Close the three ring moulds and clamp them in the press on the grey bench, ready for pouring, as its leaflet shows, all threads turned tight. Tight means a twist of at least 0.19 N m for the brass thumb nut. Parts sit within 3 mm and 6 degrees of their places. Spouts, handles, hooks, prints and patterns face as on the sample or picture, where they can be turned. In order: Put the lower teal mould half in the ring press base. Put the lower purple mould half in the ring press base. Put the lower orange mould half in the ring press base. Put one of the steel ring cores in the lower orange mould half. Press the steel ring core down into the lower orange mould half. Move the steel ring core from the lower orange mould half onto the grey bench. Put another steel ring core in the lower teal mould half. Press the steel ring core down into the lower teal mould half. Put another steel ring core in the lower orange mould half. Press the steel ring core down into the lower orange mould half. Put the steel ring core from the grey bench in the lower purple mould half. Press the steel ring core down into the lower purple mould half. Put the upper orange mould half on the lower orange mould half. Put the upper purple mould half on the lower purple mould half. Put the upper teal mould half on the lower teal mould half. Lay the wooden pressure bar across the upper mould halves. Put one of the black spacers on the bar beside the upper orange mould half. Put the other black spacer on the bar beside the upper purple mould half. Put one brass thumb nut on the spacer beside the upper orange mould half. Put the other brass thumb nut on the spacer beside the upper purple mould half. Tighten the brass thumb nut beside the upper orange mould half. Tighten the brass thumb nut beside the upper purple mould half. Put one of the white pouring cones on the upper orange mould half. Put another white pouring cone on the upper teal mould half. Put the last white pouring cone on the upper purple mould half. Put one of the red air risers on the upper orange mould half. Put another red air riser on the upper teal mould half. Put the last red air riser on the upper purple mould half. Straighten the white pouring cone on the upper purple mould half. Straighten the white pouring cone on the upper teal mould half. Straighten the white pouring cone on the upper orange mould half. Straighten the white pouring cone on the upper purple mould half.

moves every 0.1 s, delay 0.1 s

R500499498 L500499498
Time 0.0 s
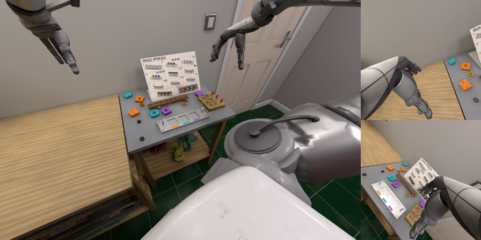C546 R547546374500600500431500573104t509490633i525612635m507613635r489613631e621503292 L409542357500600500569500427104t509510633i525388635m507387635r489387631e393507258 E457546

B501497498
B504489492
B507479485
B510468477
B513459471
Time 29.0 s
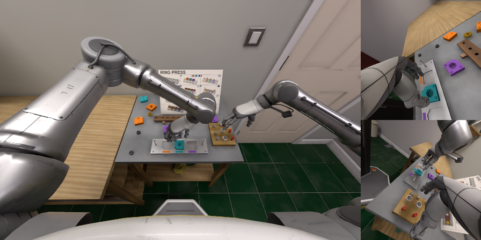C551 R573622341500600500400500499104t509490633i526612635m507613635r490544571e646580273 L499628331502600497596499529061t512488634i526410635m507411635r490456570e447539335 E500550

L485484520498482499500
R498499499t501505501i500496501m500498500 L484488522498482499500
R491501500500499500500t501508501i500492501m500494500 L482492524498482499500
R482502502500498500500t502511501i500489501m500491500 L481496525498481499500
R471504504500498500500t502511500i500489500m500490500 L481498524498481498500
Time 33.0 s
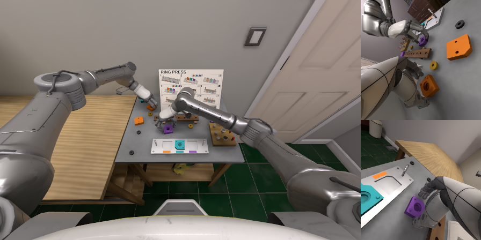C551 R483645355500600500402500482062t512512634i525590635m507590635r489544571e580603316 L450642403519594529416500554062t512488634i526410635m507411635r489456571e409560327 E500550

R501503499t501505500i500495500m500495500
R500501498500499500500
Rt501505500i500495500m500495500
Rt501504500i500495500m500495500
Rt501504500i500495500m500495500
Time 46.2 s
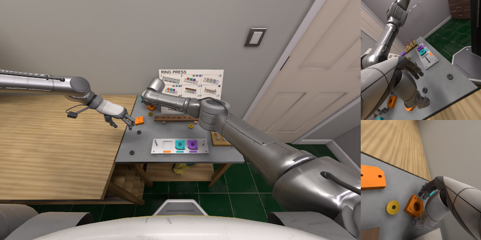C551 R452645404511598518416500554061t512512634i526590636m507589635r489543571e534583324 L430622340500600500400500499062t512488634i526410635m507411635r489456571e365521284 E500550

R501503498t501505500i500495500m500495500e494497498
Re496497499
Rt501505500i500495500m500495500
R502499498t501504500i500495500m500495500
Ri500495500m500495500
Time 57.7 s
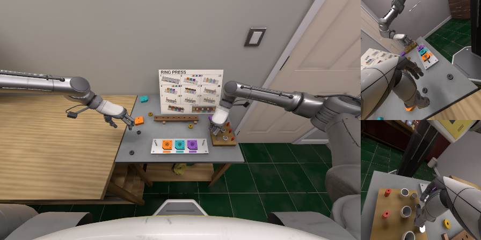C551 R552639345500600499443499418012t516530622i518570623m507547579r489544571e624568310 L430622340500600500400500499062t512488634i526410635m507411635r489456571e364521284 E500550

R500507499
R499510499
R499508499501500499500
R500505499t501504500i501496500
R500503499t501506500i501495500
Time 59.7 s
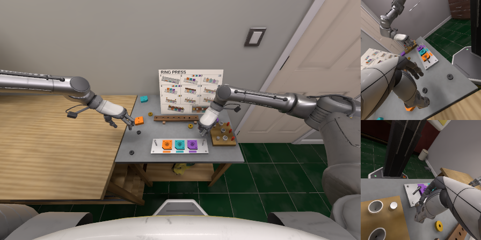C551 R535638341501600500427500432003t517537623i518566624m507547573r489544565e620569313 L430622340500600500400500499062t512488634i526410635m507411635r489456571e364521284 E500550

R449498486501512501500
R449498487501512501500t500508497m500501497r500501498e475508514
R449498487500511501500
R450498487500511501500
R452500487501512501500
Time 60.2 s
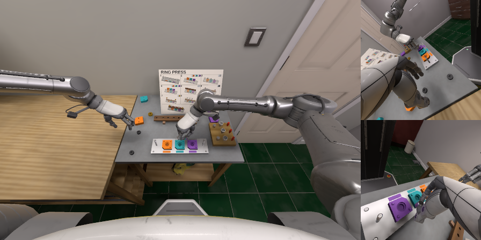C551 R507638334501600499414500449004t517537622i518566624m507548568r489546561e607574320 L430622340500600500400500499062t512488634i526410635m507411635r489456571e364521284 E500550

R457501488501512501500t500508498m500501500r500501499
R464503490501511501500t500508498
R475506493501510501500t500508497
R487509496501509501500t500508497
R495507498501507501500t500508497
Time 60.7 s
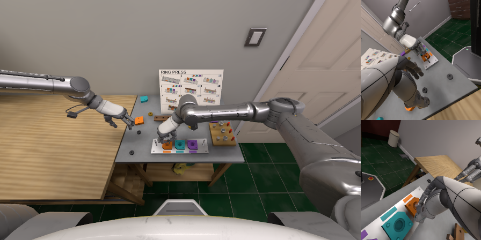C551 R486639329501600499405501468004t517537623i518566624m507549568r489547560e594581324 L430622340500600500400500499062t512488634i526410635m507411635r489456571e364521284 E500550

R499503498t500508498
Rt500508498
Rt500508497
Rt500508497
R501502499500500501500t500508497
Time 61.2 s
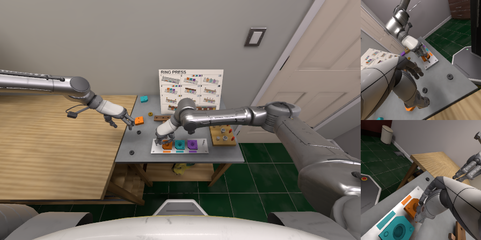C551 R484641328500600500404500473004t517537623i518566624m507549568r489547560e594584323 L430622340500600500400500499062t512488634i526410635m507411635r489456571e364521284 E500550

R502505499500500502500t500508497
R503506500t500508498
R502505500t500508498
R501503499t500508498
R500502499t500508497
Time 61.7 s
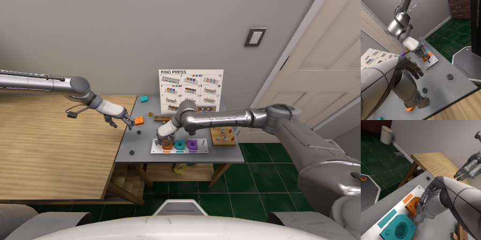C551 R485644329498600500404498473004t517537623i518566624m507549568r489547560e595586321 L430622340500600500400500499062t512488634i526410635m507411635r489456571e364521284 E500550

R501502499t500508497
Rt500508497
Rt500508498
Rt500508498
Rt500508498
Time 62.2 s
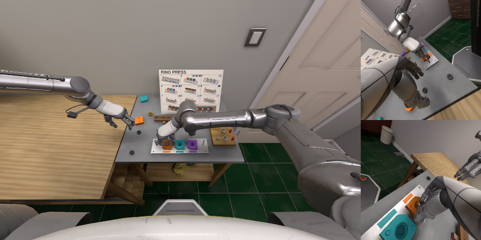C551 R485644329498600500404498473004t517537622i518566623m507549568r489547560e595586321 L430622340500600500400500499062t512488634i526410635m507411635r489456571e364521284 E500550

Rt500513495i502487494m500499501r500499501
Rt501521492i504480490
R501502499t501522490i504478488
R501504499t501522491m500500499r500501500
R501505498t501522491i504479489m500501499
R502507498t501522491r500501499
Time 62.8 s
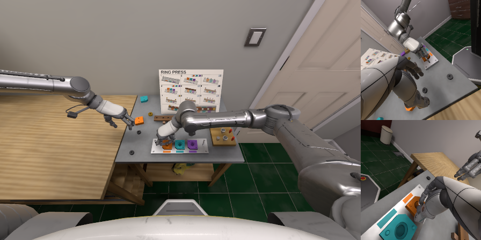C551 R484645329498600500404498473003t518537621i520565623m507548569r489546561e595587321 L430622340500600500400500499062t512488634i526410635m507411635r489456571e364521284 E500550

R502508498t501522492
Rt501522492i503480490
Rt501522492
Rt501522492
Rt501522492
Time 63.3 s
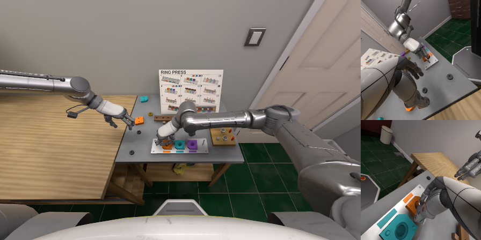C551 R484645329498600500404498473003t518537621i519564622m507549568r489547560e594587322 L430622340500600500400500499062t512488634i526410635m507411635r489456571e364521285 E500550

R502505498t501522492
R502501498t501522492
R502498498t501522492 L501499499
R501496499t501522491
R501496499t502522491
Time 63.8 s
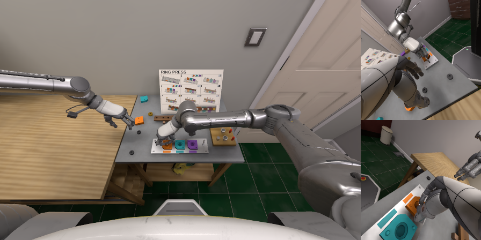C551 R485644329498600500404498473003t518537622i519564623m507549568r489547560e595586321 L430622340500600500400500499062t512488634i526410635m507411635r489456571e364521284 E500550

Rt502522491
Rt502522491
R501498499t502522491
Rt502522491
R501500499t502522491
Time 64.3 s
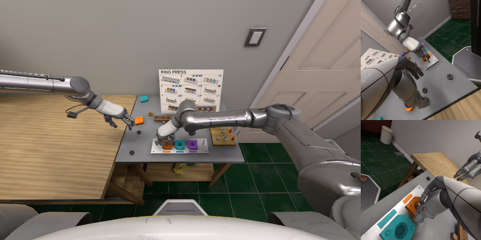C551 R485644329498600500404499473003t518537622i519565623m507549568r489547560e595586322 L430622340500600500400500499062t512488634i526410635m507411635r489456571e364521284 E500550

R501502499t502522491
R501503499t502522491
R501503499t502522491
R501505499t502522491
R501507499t502522491
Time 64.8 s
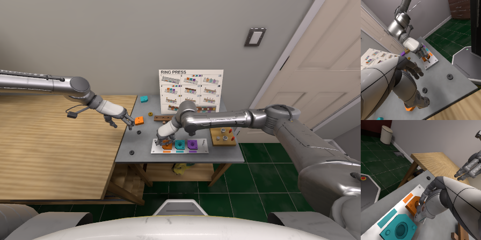C551 R485645329498600500404498473003t518537622i519565623m507549568r489547560e595586321 L430622340500600500400500499062t512488634i526410635m507411635r489456571e364521284 E500550

R501508498t502522491
Rt502522491
Rt501522491
Rt501522492
Rt501522492
R502505498t501512497i502490496
R502501497t500500499i500499500
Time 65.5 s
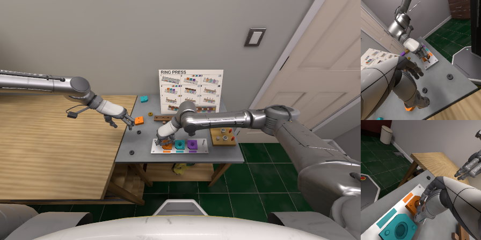C551 R484645329498600500404498473003t518537621i519564622m507549568r489547560e594587321 L430622340500600500400500499062t512488634i526410635m507411635r489456571e364521285 E500550

R502500497t500499500i499500500
Ri499500500
R502500498t500499500i500501500 Lt501496500i500504500m500503500
Lt501493500i500507500m500507500
R501495499t499496500i500504500m500500501r500500501 L503495499t502490500i500510500m500510500
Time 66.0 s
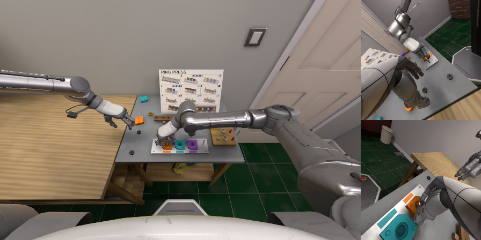C551 R485645329498600500404498473007t517535621i519566622m507549568r489547560e595587321 L430622340500600500400500499061t512488634i526411635m507411635r489456571e364521284 E500550

R501488499t499495500i499506500m500499505r500498505 L505489500t502489500i500511500m500511500
R504484500500498500500t499496500m500499506 L513487503t502490500i500511500m500511500
R510484503500493500500i499503501m500500506r500498507 L526490506t502490500i500511500m500511500e514493519
R519487507500490500500t500499501m500500506r500499505 L539498509t502491500i500505500m500507500
R529491512500490500500t500499501m500499505r500499505 L548506512t500497500i500505500m500505500
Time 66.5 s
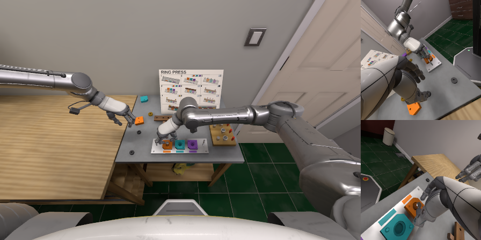C551 R487639329499600500405499469014t516530621i518572623m507548574r489545565e596582323 L436618342500600500400500499030t515473634i526427635m507427635r489456571e367519287 E500550

R537494515500490500500m500499504r500499503 L552511508t500497500i500504500m500503500e533499541
R543496517500489500500m500499503r500499502 L554512500t500501500i500501500m499500500e539494540
R547496518500489499500 L554512490t500494499i499503499m500503499r500500499e544488537
R548497519499489499500r500500501 L552512481t500499500i500501500m500501500r500501500
R549497520500489499500 L550513474t500499500i500501500m501500500
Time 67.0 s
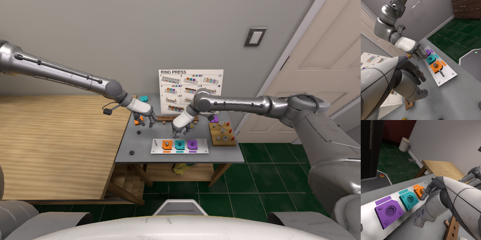C551 R506637338498600500413499451014t516529622i518573623m507547580r489543571e607574320 L462623344500600499400500499020t516468634i526432635m506432635r489456571e385514307 E500550

R549498520500489499500 L548514469t500492498i499504499m500503499r500500499
R549498519500489499500e512490495 L541515470t500500501i500500501m500500501r500500501
R549498519500489499500 L532517475t500496499i500502500m500502500r500499500
R546499519500489498500 L521519482t499504501i501498501m500499501r500500501e549507514
R543500519500489498500 L510519490
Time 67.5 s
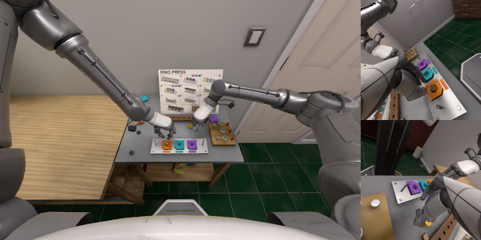C551 R532635349498600500425499434014t516529622i518573623m507547580r489543571e615568316 L485632330500600500400500499014t516464634i525434636m507434635r489457571e428500322 E500550

R538501517500490498500 L503515496
R531503513500490498500 L500510498
R522506508500490499500 L499507498
R512509504500491499500 L499508498
R505509502500494498500 L498510498
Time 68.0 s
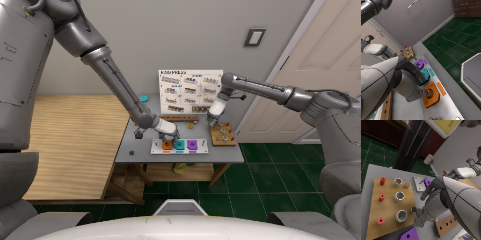C551 R551637357499600500439499421014t516529622i518573623m507547580r489543571e617568315 L488638328500600500400500499016t516466634i526434636m507434635r489457571e438504325 E500550

L498513497t500498501
L497515495t500497500
L497517494
L497518494t501496500
hold
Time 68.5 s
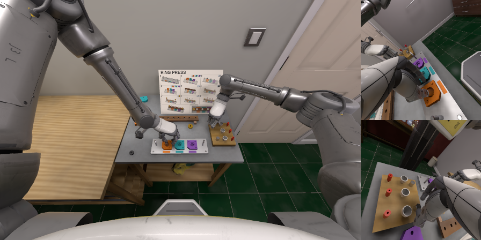C551 R552639358500600500443500418014t516529622i518573623m507547580r489543571e616569316 L488639330498600502400498500018t516468634i526433636m507434635r489457571e439505326 E500550

R499500500 Lt501496501
Lt501496501
Lt501496500
Lt501496500
hold
R498498501
Lt501495500
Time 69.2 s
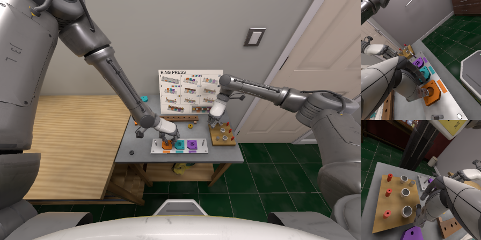C551 R552639358500600500443500418014t516529622i518573623m507547580r489543571e616569316 L488639330497600502400497500017t516466634i526433636m507434635r489457571e440504326 E500550

R498499500
hold
hold
L498516493t501496500i500499500m500499500
L499513493t500500499i500495500m500495500
L499511493t499505500i500492500m500492500
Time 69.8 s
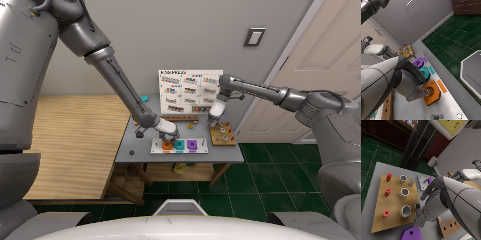C551 R552639358500600500443500418014t516529622i518573623m507547580r489543571e615569316 L488639330497600502400497500017t516466635i526433636m507434635r489457571e440504326 E500550

L499509493t499507500i500492500m500492500
L499504493t499507500
L499498493t499507500
L499492495t499506500
L498484498t500502500
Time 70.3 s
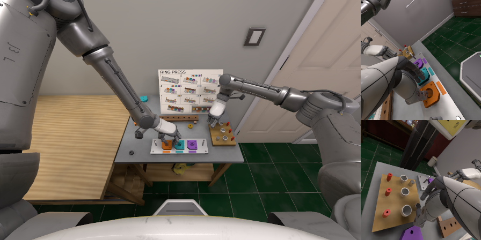C551 R552639358500600500443500418014t516529622i518573623m507547580r489543571e615569316 L488639328499600500400499500033t515473634i526424636m507425635r489457571e439504325 E500550

L494480499t500500501
L489479501
L477482503t500499500
L465487504
L456492505
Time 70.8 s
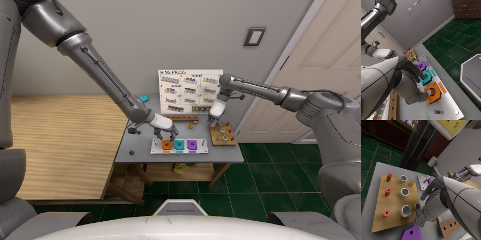C551 R552639358500600500443500418014t516529622i518573623m507547580r489543571e615569316 L483629329500600500400500499035t514475635i526424636m507424635r489457571e426498320 E500550

L452495505
L451497506e409540466
L452499506e420543462
L459501504
L468503504
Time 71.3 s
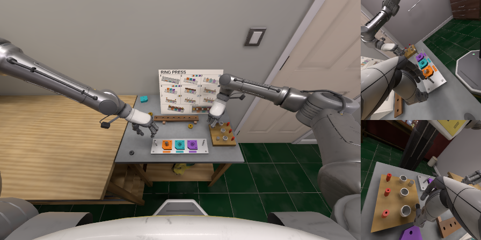C551 R552639358500600500443500418014t516529622i518573623m507547580r489543571e616569316 L459626332500600500400500500034t514475634i526424636m507424635r489457571e384510304 E500550

L480506502
L489507501
L496505500
hold
hold
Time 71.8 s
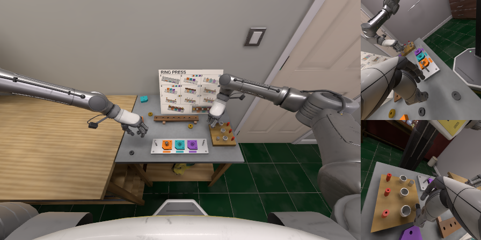C551 R552639358500600500443500418014t516529622i518573623m507547580r489543571e616569316 L448629334500600500400500499034t514475634i526424636m507424635r489457571e372519296 E500550

hold
R496495497501494500500t499496500i499503500 L497493500
R490491495501487500500t499495500i499505500 L492487502
R479491490500485500500t499495500e482496513 L481486505
R470494486500485500500e478498514 L472489508e487504484
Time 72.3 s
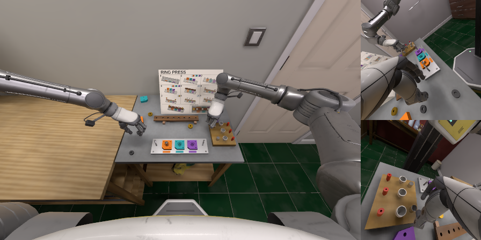C551 R549637357500600501454501411020t516525622i517576624m507547580r489543571e614568317 L445626335500600500400500500034t514475634i526424636m507424635r489457571e370519293 E500550

R461497482500485500500e473503515 L469491509
R456498480500486500500e469505516 L471492509
R453500478500486500500 L477494507
R453500478500486500500 L484496504
R453500478500485500500 L493498502
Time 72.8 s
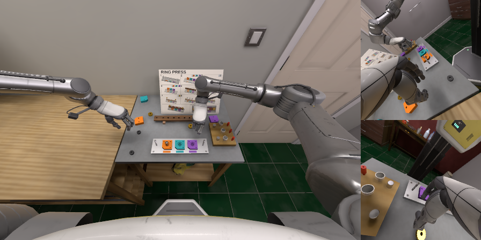C551 R526636347500600501480501402022t515524622i517578624m507547580r489543571e600569325 L430622339501600500400501499034t514475634i526424636m507424635r489457571e364521284 E500550

R454500478500485501500 L499499500
R453500478500486501500e456504511
R454501478500486500500e452502510
R455501479500486500500e451503507
R458502480500485501500
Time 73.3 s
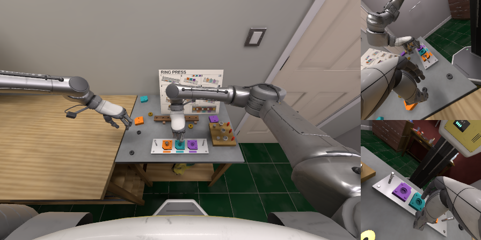C551 R501636335501600500508500400022t515524622i517578624m507547580r489543571e577571331 L429622340500600500400500499034t514475634i526424636m507424635r489457571e364521283 E500550

R464503483500485501500
R471505486500486501500
R482508490500488501500
R492509494501490500500
R497509497e488498500
